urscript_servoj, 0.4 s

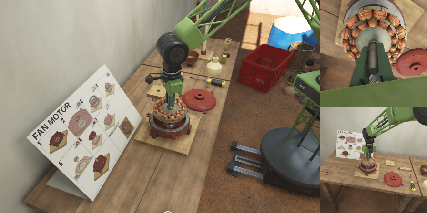R joints -2 44 84 0 53 -1, 965 31 144, 0 0 -100, 5 -100 0, 16. Torso joints 580. Base. Camera 1189 686 728, -20 -73 -65, -96 27 0
servoj([-0.0339, 0.7623, 1.4581, 0.0011, 0.9189, -0.0144])
rq_move(217)
set_torso([0.580])
set_base([0.000, 0.000, 0.0000])

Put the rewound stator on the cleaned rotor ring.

servoj([-0.0335, 0.7644, 1.4600, 0.0029, 0.9162, -0.0155])
rq_move(254)
